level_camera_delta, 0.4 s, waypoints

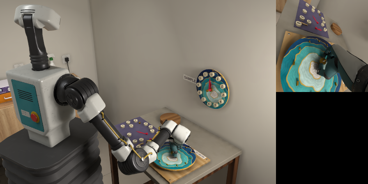R 158 894 1157, -1 100 -1, -6 1 100, 10, tips 17 29 105, 18 63 107, 7 44 71, -10 40 64, -21 40 57. Base. Camera 1729, -1 41 91, 100 4 0

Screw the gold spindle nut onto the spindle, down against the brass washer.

R501500498500590499490t501509497i502488495m500500495r500500495l500501497 B500500500
